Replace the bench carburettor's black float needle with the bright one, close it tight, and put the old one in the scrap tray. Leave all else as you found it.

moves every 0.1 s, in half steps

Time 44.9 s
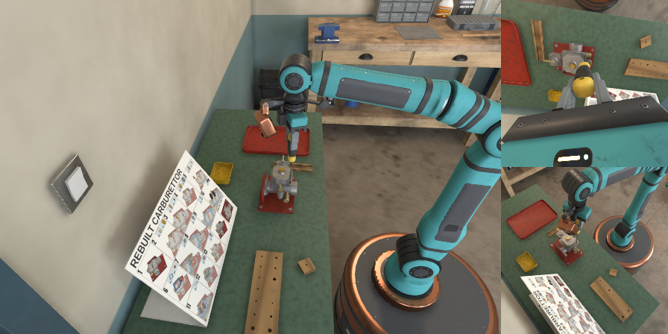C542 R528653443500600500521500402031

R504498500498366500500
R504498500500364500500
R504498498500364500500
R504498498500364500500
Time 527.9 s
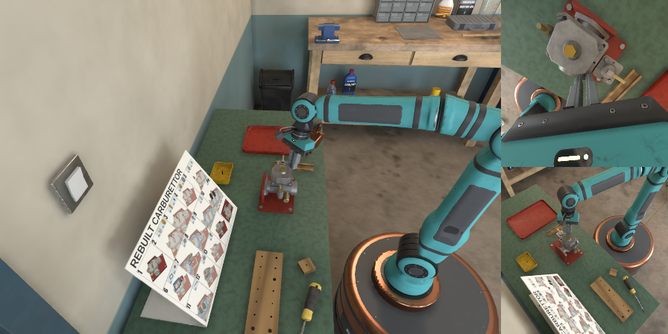C542 R532694463483598487440500580008

hold
hold
hold
hold
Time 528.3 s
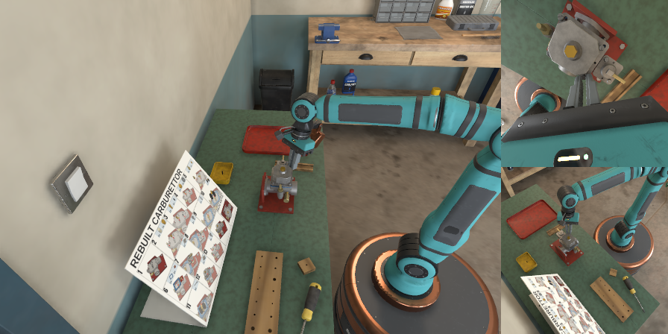C542 R532694463483598487440500580008

hold
hold
hold
hold
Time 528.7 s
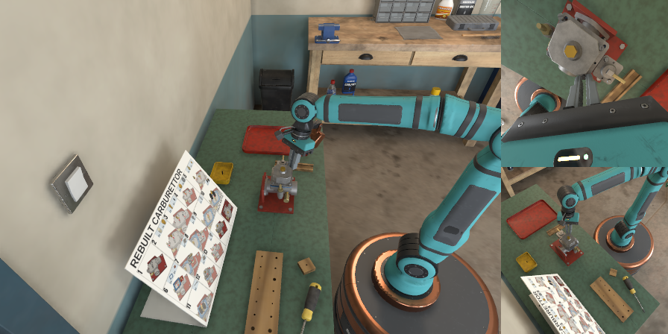C542 R532694463483598487440500580008

hold
hold
hold
hold
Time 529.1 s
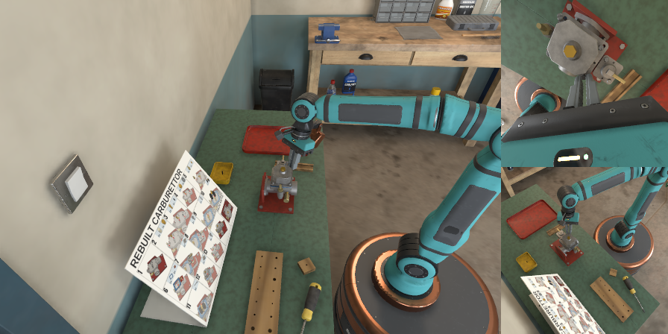C542 R532694463483598487440500580008

hold
hold
hold
hold
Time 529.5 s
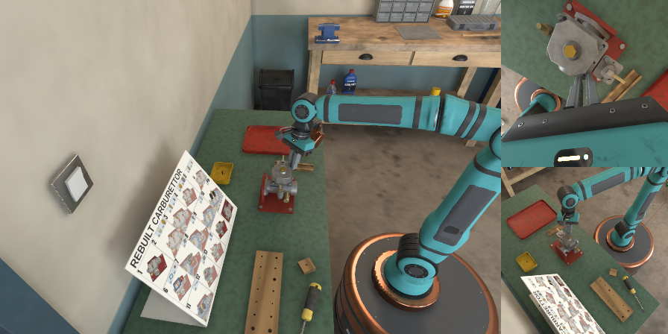C542 R532694463483598487440500580008

hold
hold
hold
hold
